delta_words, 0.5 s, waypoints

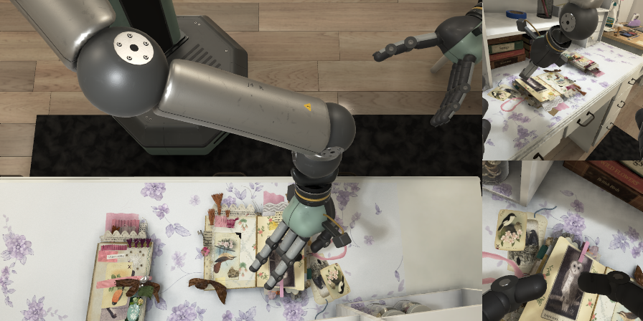R 123 822 17, 2 76 -65, -84 -34 -42, 24, tips 0 -22 129, 23 101 131, 0 20 130, -23 101 131. L 297 686 301, -74 20 -65, -67 -8 74, 126, tips 0 76 145, 23 -74 147, 0 -74 147, -23 -74 147. Camera 929, 0 97 24, 100 0 0

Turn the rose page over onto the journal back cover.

R right 5 down 28 near 7 tipnear 1 cw 1 tipleft 1 open 1t500499500i500502498m500500500r500502498 L right 0 tipaway 0
